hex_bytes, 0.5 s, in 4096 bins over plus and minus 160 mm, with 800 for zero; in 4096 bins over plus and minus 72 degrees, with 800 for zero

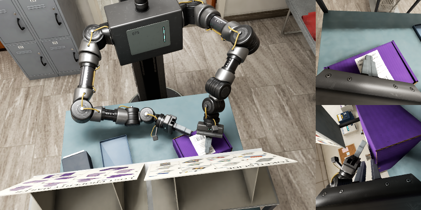R 43 1185 629, 90 10 -42, -5 99 13, 15. L 121 1190 542, -14 76 -63, -97 1 22, 0. Base. Camera 1279, -7 83 55, 100 8 0

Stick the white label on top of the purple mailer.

88C7104FE7FC8067FE97177B8C56E9800800800FFF800800800
